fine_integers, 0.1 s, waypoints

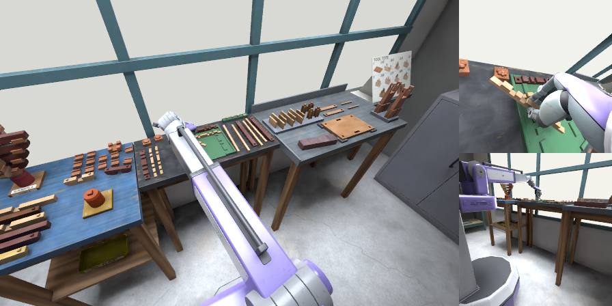R 810 31 882, 12 -2 -99, 73 -67 10, 7, tips 15 37 122, 24 59 122, 7 59 122, -8 28 64, -17 31 56. Base. Camera 32 138 1487, 67 -30 -68, -41 -91 0
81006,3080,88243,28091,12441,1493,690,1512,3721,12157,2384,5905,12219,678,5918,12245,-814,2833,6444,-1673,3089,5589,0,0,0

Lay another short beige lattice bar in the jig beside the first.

82100,-3283,88121,23947,18044,2009,0,1585,4709,11777,2286,5344,12088,623,5307,11985,-838,2850,6366,-1663,3066,5764,-34,-57,-1
